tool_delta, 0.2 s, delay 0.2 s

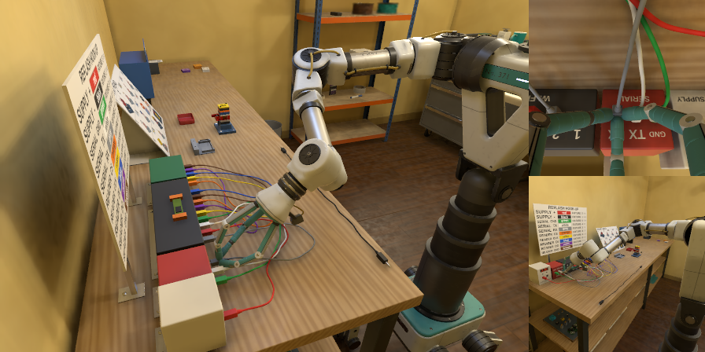R -94 511 493, -70 66 -27, 0 -38 -92, 2, tips 0 -10 198, 10 6 198, -1 1 195. Base. Camera 567, 0 53 85, 100 0 0

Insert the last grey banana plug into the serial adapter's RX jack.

R509495491496488502515t500496501i503502501m486508505 B500500500
